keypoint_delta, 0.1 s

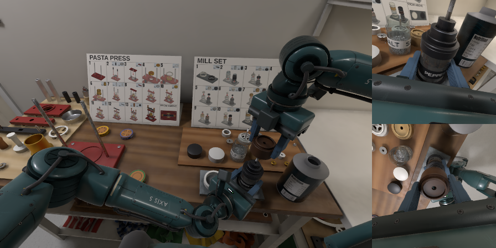R 194 301 281, 1 100 1, 54 0 -84, 55. L 189 438 276, 75 18 64, 65 0 -76, 51. Base. Camera 493, 0 64 77, 100 0 0

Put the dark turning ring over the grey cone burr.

R496522495503500490493500506 L500500500493500507506500492
